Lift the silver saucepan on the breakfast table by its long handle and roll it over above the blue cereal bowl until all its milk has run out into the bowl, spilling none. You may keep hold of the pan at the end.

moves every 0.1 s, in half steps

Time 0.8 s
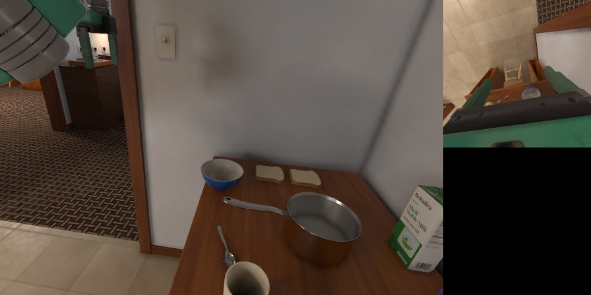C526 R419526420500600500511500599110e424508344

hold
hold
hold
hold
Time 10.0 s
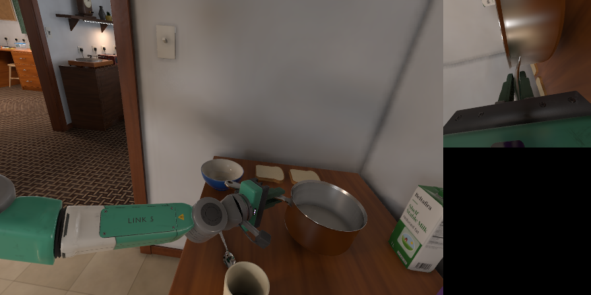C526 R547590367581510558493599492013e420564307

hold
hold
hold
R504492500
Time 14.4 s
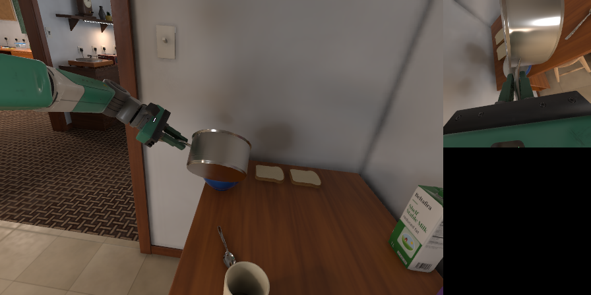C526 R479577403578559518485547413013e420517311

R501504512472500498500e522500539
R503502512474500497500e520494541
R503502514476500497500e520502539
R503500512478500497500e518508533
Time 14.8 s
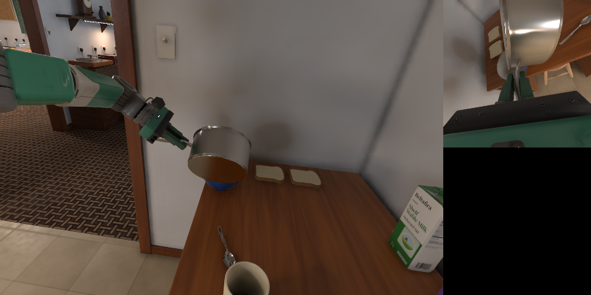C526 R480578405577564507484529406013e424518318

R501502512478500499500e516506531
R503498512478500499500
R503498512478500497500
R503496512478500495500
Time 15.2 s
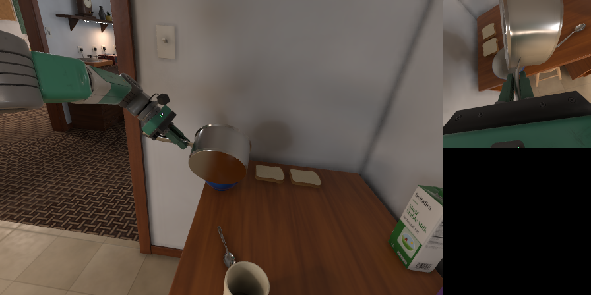C526 R480579408575566498483516403013e427518326

R503498512478500497500
R503496512478500497500
R503496514476500497500e512504539
R503494512476498497500e512512537
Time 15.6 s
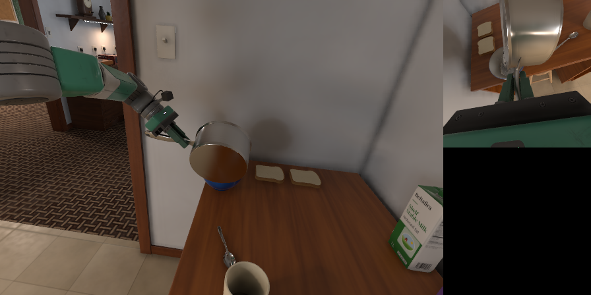C526 R480580410574567490483505402013e429517333

R503496512478500499500e512512537
R503494512478500499500
R503496514476500497500
R503494516476500497500
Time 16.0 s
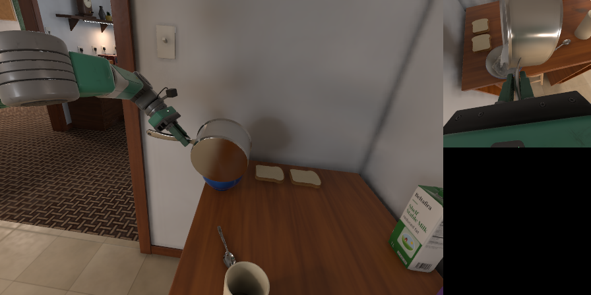C526 R481580412572566480483489402014e431519341

R503494516474500499500
R503492518472500500500
R503494518470498498500
R503494520468500498500
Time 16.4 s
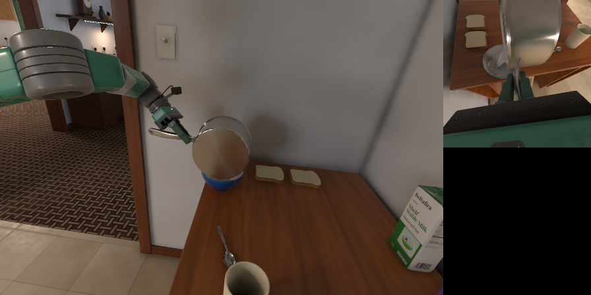C526 R481579416570564468483472406013e431519351

R503496522466500500500e496498568
R505498524466500502500e492492576
R505500524466498502500e490494574
R505500520466500500500e490502568
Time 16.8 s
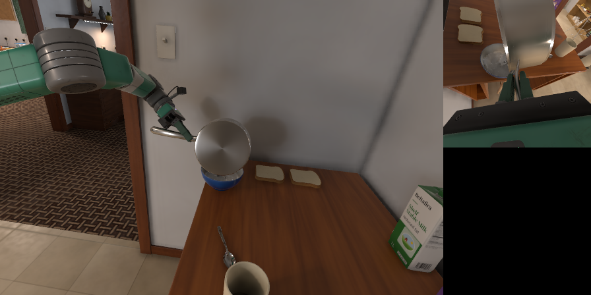C526 R482580419568559457485454413012e430518365

R503500518470500500500e493512560
R503502514474500499500e491508548
R501500512480500499500
R501500510484500497500
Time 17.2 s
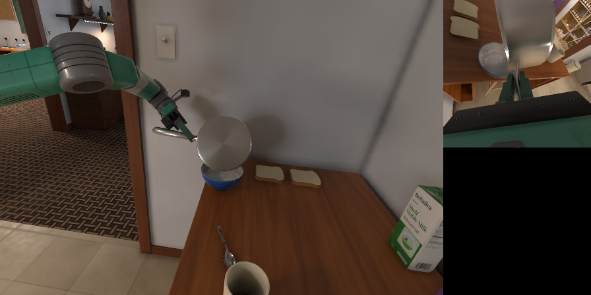C526 R483581422567552447486438423012e429520375

R502500508486500497500
R502500506488500497500
R502498504492500498500
R502496502494500498500
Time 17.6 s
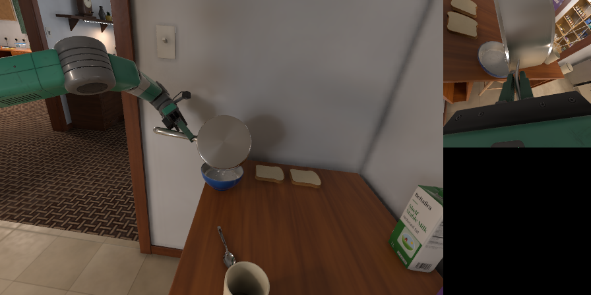C526 R483581424566548443487432428012e429522378

R502496500
hold
hold
hold
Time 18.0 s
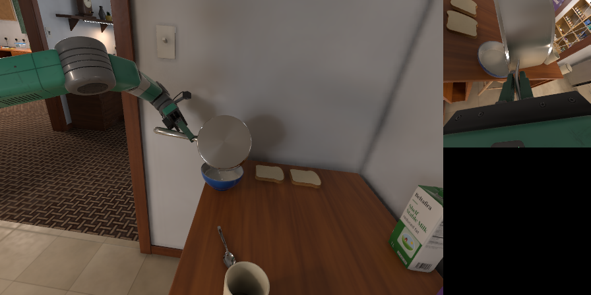C526 R483581424566548442487432428012e428522379

hold
hold
R500494498502500496500
R500492494508500494500
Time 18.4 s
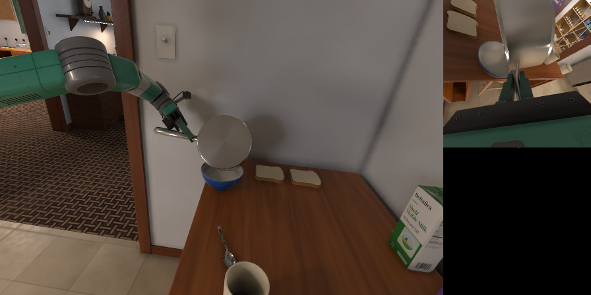C526 R483581424566549443487432427012e429522378

R499490486518500493500
R497488480529500492500
R496484470541500488500
R496482464551500487500e504470390
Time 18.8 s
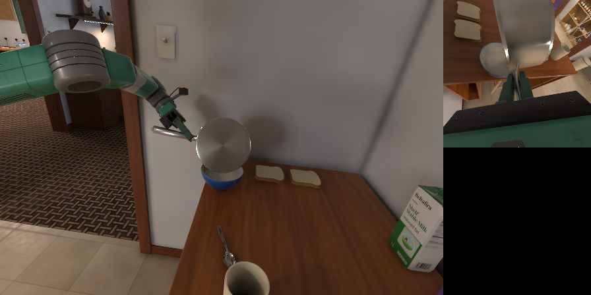C526 R482580421567556452486445418012e430518366

R496484458557500485500e499472376
R494486458559502487500e495488370
R494486460557502487500e498526366
R496486460557502487500
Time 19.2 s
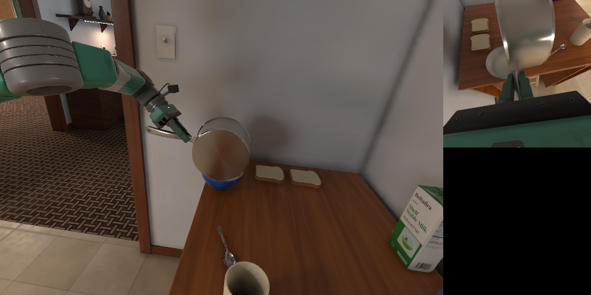C526 R481577413572566480484488402012e430517341

R496486460559502487500
R496482462559500487500
R496480464559500485500
R496476466559502485500
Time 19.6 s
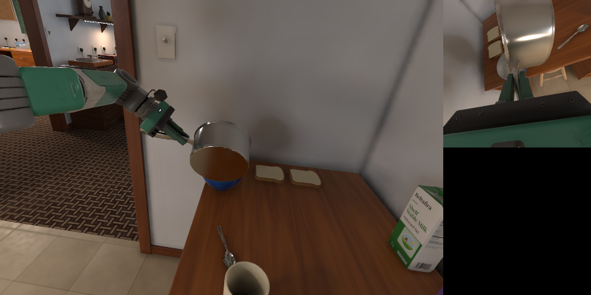C526 R480575405577564507485529405012e425526316

R496474470561502487500
R498472472559500487500
R497478476559500487500
R499484480559500487500
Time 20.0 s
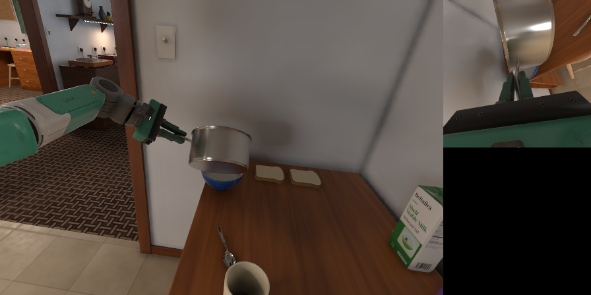C526 R479570400580551531488565425012e415541297

R499498484559500487500
R499508488559500487500
R498518492557502487500
R498522496551502489500
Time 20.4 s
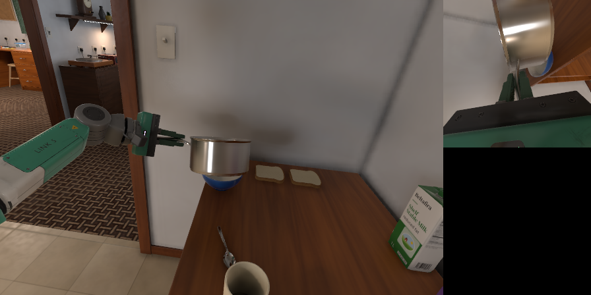C526 R478572397583529548493590457012e403568288

R500520498543502490500
R502516500535500492500
R502510500522500493500
R502506502514500495500
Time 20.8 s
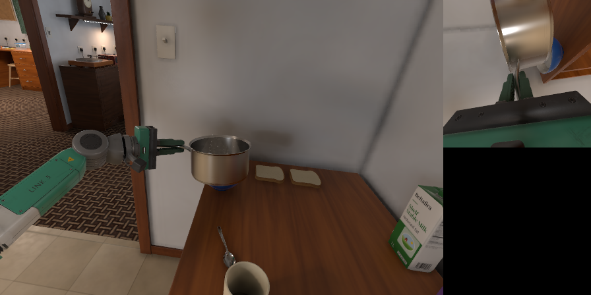C526 R478575397584514553497598480012e392588291

hold
hold
R500496500
hold
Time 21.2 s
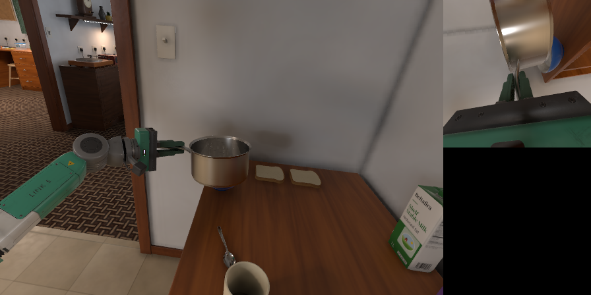C526 R478576397584512553496599483012e391591291

hold
hold
hold
hold
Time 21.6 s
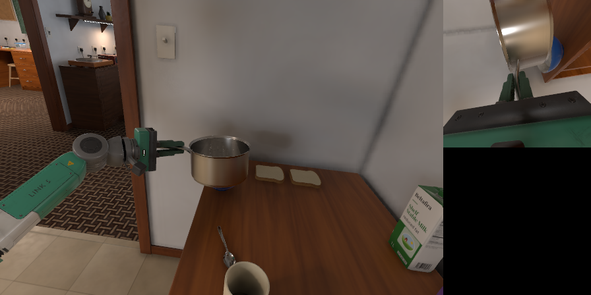C526 R478576397584512553497599483012e391591291

hold
hold
hold
hold
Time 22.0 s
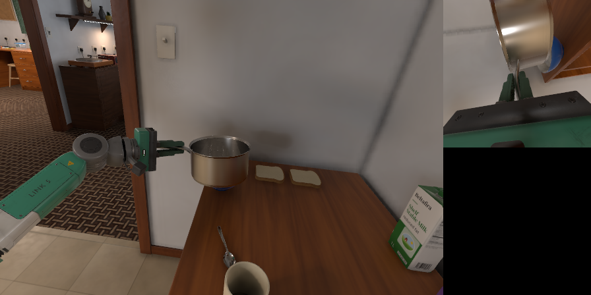C526 R478576397584512553497599483012e391591291

hold
hold
hold
hold
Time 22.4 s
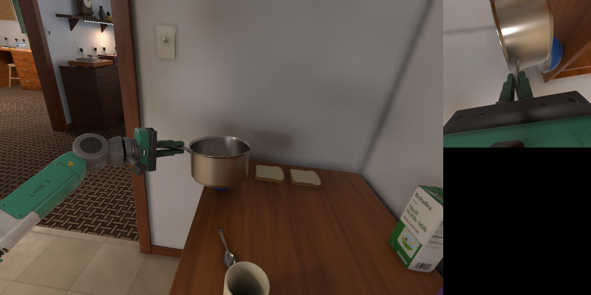C526 R478576397584512553497599483012e391591291

done
